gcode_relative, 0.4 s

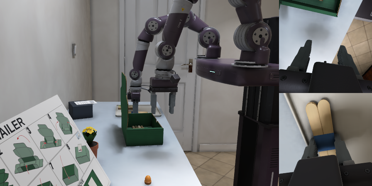R 416 -327 17, 0 -1 -100, -13 -99 1, 38. L 392 175 163, 1 0 -100, -100 0 -1, 58. Base. Camera 639 1087 413, -17 -97 -19, -99 17 1

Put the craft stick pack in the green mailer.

T1 G91 G1 X1.2 Y7.4 Z59.3 A0.1 B-0.4 C13.5 S33.5
T2 G91 G1 X-0.3 Y-0.1 Z0.1
